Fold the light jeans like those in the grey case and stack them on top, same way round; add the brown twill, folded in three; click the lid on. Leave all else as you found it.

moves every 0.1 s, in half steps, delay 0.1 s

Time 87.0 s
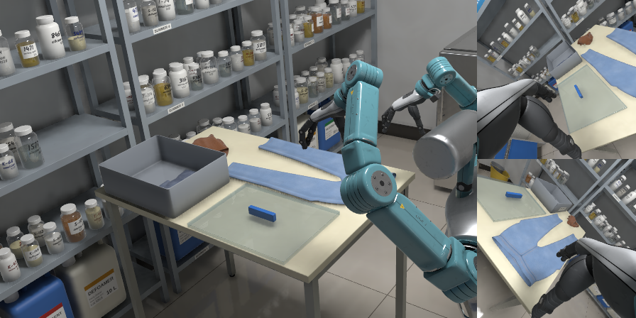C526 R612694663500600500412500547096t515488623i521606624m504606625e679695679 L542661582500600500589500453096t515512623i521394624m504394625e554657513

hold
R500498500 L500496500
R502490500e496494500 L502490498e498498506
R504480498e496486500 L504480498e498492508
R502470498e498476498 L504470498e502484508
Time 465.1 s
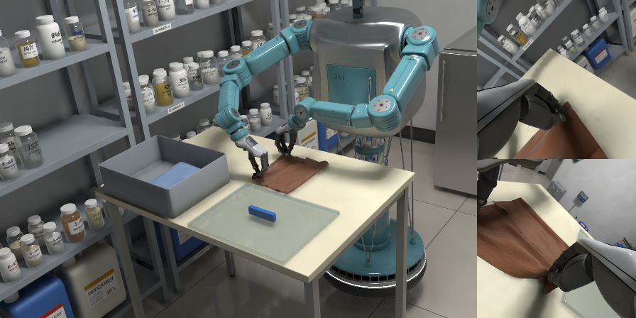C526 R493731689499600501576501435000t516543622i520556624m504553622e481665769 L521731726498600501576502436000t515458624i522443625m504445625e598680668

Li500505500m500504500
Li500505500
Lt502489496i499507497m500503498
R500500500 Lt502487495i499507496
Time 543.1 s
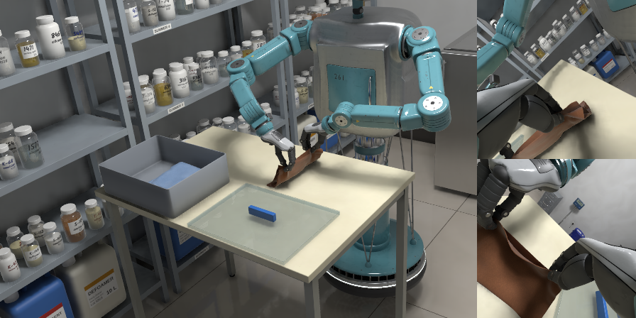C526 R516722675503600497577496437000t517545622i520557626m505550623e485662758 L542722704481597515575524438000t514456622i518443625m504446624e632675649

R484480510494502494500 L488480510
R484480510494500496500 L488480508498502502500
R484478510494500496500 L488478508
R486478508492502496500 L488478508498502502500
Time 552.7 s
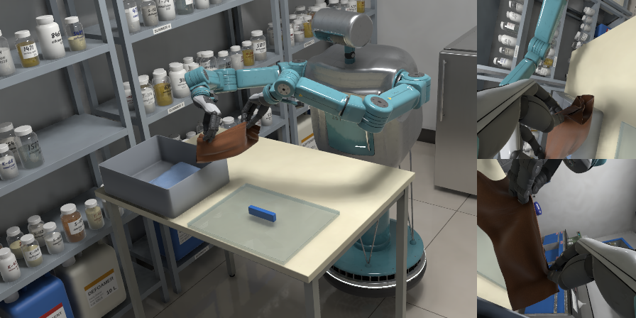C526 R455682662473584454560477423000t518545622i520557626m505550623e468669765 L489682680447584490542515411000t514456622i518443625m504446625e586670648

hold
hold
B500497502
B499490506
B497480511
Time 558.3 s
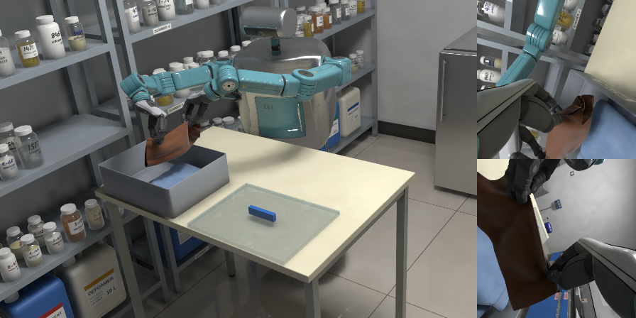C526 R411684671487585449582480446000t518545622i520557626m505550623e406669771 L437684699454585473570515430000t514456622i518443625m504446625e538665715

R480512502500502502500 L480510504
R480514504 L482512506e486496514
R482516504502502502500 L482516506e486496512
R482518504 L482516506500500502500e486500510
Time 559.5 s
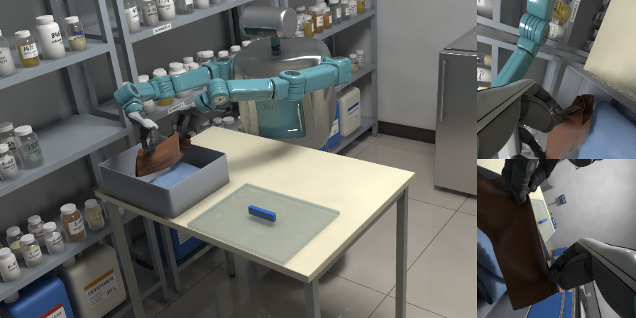C526 R402694673483586452581485443000t518545622i520557626m505550623e405673773 L427694702453584474569517430000t514456622i518443625m504446625e529666722

R498524502502502502500 L498524504
R498524500 L498524502
R498524500502502502500 L500524502500502502500
R498524500502502504500 L500524502
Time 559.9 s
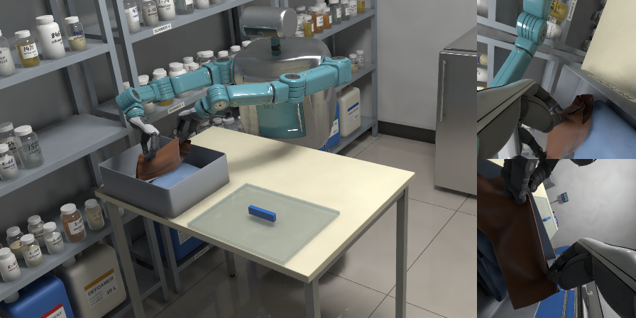C526 R401699673481587454581487442000t518545622i520557626m505550623e404675774 L427699702453584474569517429000t514456622i518443625m504446625e529669722

R500524500502502504500 L500524502
R502522498502502504500 L500524502502500500500
R506520494504502504500 L506522496
R512516488504502504500 L512518490
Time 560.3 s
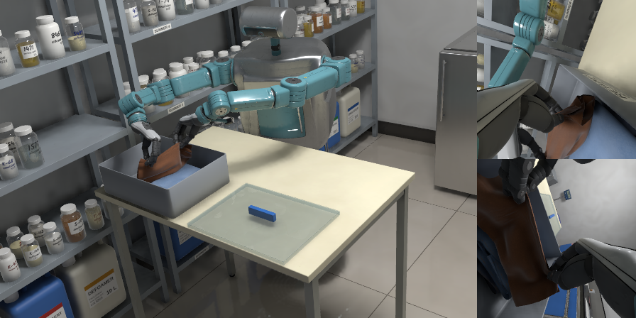C526 R401704673478587455580490441000t518545622i520557626m505550623e403677775 L427704702452584475568518429000t514456622i518443625m504446625e530672721

R518514484504504504500 L516512488
R518510484502504504500 L516512488
R518510484502502504500 L516510488
R516512484504502504500 L518510486
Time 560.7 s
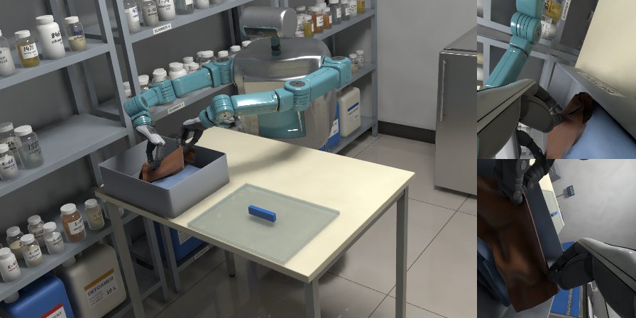C526 R404707670475587458579493439000t518545622i520557626m505550623e405677772 L430707700452584475568518429000t514456622i518443625m504446625e533675718

R516512484504504504500e512494486 L516510486
R516512484502504504500e510492488 L516512488500498498500
R516512486502502504500 L514512488498498496500
R516512486504502504500 L514514488498498496500
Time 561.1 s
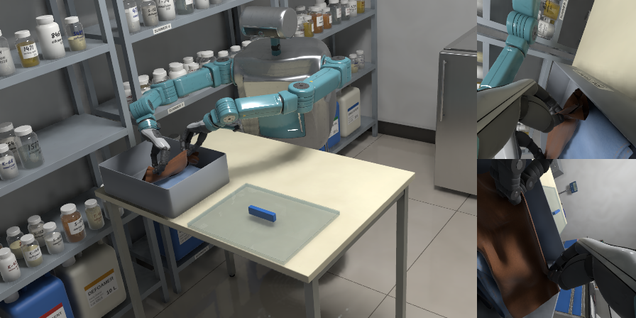C526 R408710667471587461578498437000t518545622i520557626m505550623e408676769 L433710696453584474569517430000t514456622i518443625m504446625e536676716

R516514486504502504500 L514514488498498496500
R516516486504504506500 L516514488498496494500
R514516486 L514514490498496494500
R514514486502502504500 L512514490498498496500
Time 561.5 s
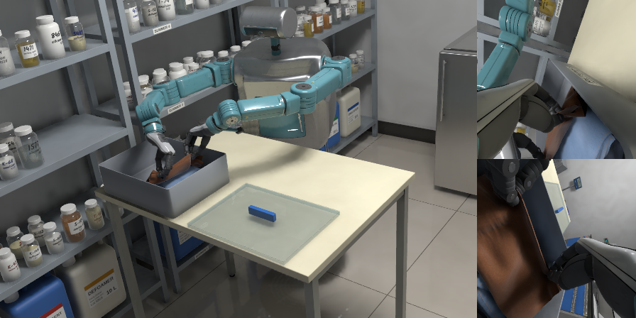C526 R411712665468587464576502435000t518545622i520557626m505550623e410676766 L436712694456586472571513431000t514456622i518443625m504446625e538677714

R512516488504502504500 L512514490498498496500
R512516490504502504500 L510514492498498494500
R510512492502502504500 L508510494
R506510494 L506508496500498498500
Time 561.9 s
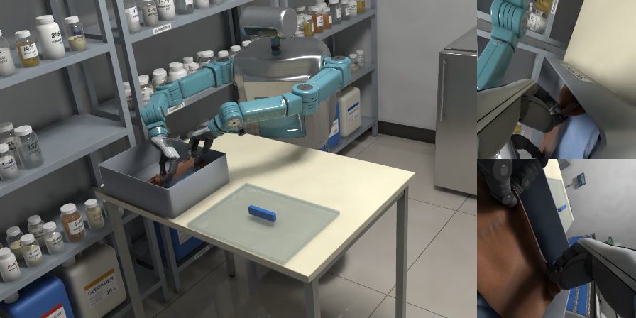C526 R414716662464587467575506434000t518545622i520557626m505550623e414676763 L439716692460587470572510432000t514456622i518443625m504446625e539677714

R504506494500502500500 L504506496500498498500e504494498
R502506496 L502504498
hold
R500500500500500502500
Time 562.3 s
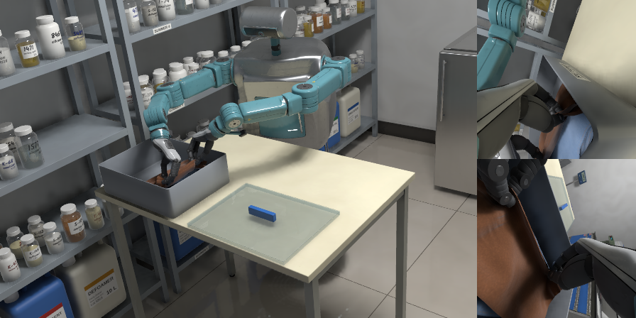C526 R415717662464587467574506434000t518545622i520557626m505550623e414677762 L439717691461587470573509432000t514456622i518443625m504446625e540676713

hold
hold
hold
R500502498500500498500 L502502500498498498500
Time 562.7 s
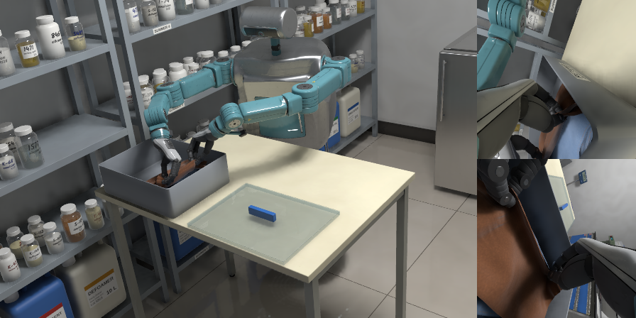C526 R415717662463587467574506434000t518545622i520557626m505550623e414677762 L439717691461587470573510432000t514456622i518443625m504446625e540677713

R500504498498498496500 L502506498
R502504498496496496500 L502506498496496496500
R502504498494496494500 L502506498494496494500
R502502498494494492500 L502504500492494492500
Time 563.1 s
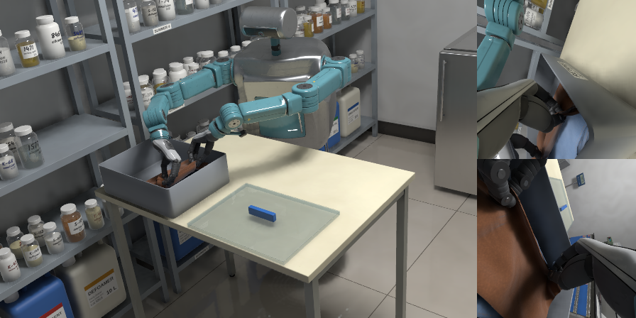C526 R415717661466587465576503435000t518545622i520557626m505550623e414678762 L440718691464587467575506434000t514456622i518443625m504446625e540676713

R500502498492494492500t501522489 L502502500492494492500
R500500498492494492500t500515493i500484493m500498499 L502500500492494490500t504485493i502514494m500505497
R500500500494494494500t498502499i501493497m500503501 L502500500492494490500t502499499i502505498m500499499
R502500500494496494500t497489502i501503499m499510502 L504498500494494492500t501510502i502497500m500493500
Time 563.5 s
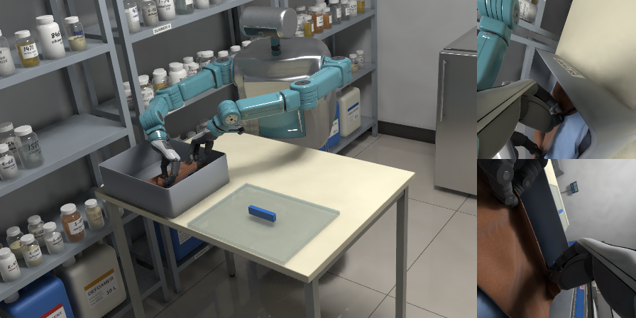C526 R416717661473587459578495438000t518545622i521557626m505551623e413680763 L441718690471587461577498437000t514456622i520443625m504446625e539673714

R504500498494496494500t496490502i500500499m499507502 L504498498494494494500t500510503i501497501m500495501
R504498498494494494500t497485502i499507500m499511502 L504498496494494494500t501515503i501491501m500491501
R504498498494494494500t499494501i500503501m500504501 L502498498494496494500t500507501i500496501m500496501e494496504
R504498498496496494500t500493500i500507500m500506500 L502498498494496492500t500506500i500495500m500495500
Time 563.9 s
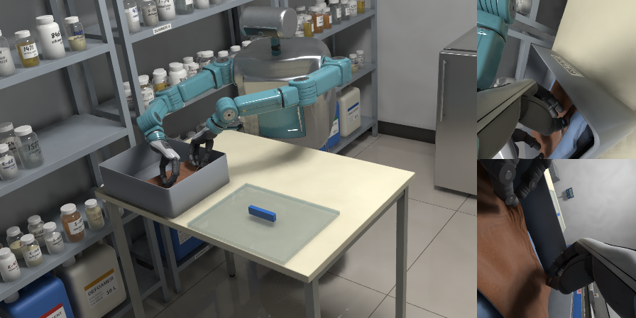C526 R417717660479586454580488442016t515531625i521562625m504562626e412682764 L442718690478587456580490441018t515470625i521437626m504437625e538670715

R504498496496496494500i500504500 L504498498494496492500t500502500
R506498496494496492500i500503500 L506498496496494494500t500501500
R508498496494496494500t500499500 L506498496496494494500e500496502
R508498496496496496500 L506498494496496496500
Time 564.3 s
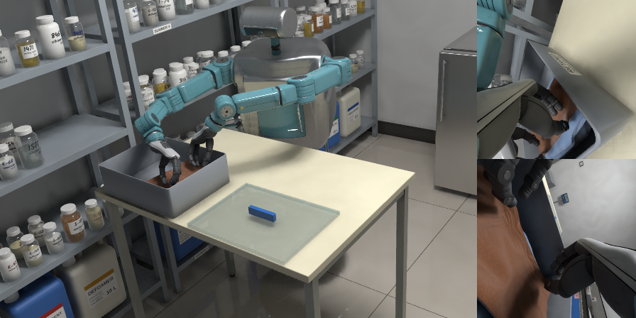C526 R418717659485586451581483445022t515528624i521565625m504565625e413684764 L443717689484586452581484444022t515472625i521435625m504435625e537669716

R508498494496496496500 L506500496496498496500
R506500494 L508502494496498496500e504502498
R506502494498498496500 L506504496e502508496
R506502494498498496500 L506504496498498498500
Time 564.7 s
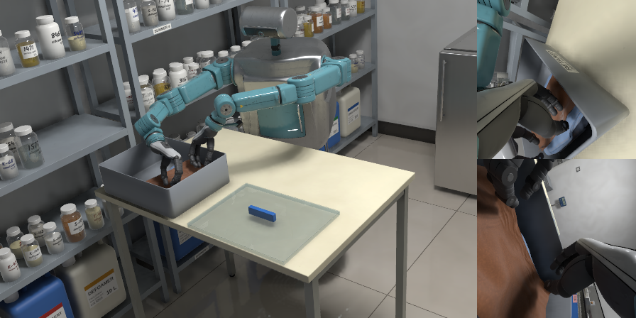C526 R419716658487585449582480446022t515528624i521565625m504565625e414685763 L444718688487585450582481446022t515472625i521435625m504434625e537669715

R506504496498498496500 L504502496498498496500
R506502496 L504502496498498498500
L504502498
R502498498 L504498498
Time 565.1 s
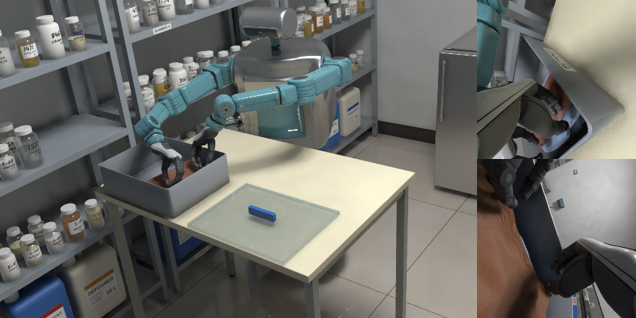C526 R421717657490585448582477448022t515528624i521565625m504565625e415686762 L445718687488585448582479447022t515472625i521435625m504434625e537669715

R500492500 L500490500
R498482502 L498478502
R496474504 L498470502502502502500
R492466508 L496464502504504504500
